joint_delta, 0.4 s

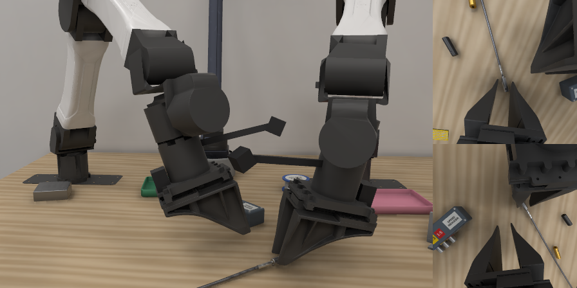R joints 39 30 92 44 77 116, 373 57 888, 5 33 -94, 96 23 13, 24. L joints 18 23 104 48 78 117, 413 108 868, 1 -23 -97, -99 -15 2, 26. Camera 920 43 1119, -98 -4 -21, -4 100 0

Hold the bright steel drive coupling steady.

L500507501489501496496
